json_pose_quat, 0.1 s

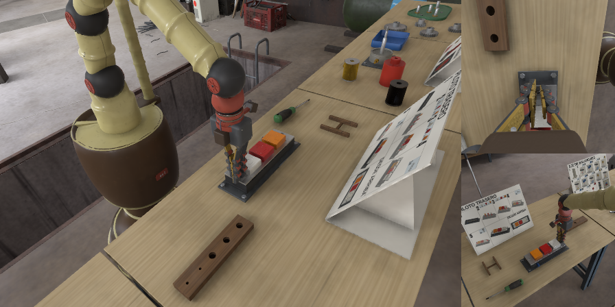R 621 -26 65, 0 0 -100, -100 0 0, 8. Base. Camera 1005 -461 628, -51 56 -65, 78 62 -8
{"arm": {"position": [0.621, -0.026, 0.065], "rotation": [0.001, -0.708, 0.706, 0.000], "gripper": 0.008}, "base": [0.000, 0.000, 0.000]}

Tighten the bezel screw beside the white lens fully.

{"arm": {"position": [0.621, -0.025, 0.064], "rotation": [0.001, -0.670, 0.742, -0.004], "gripper": 0.000}}
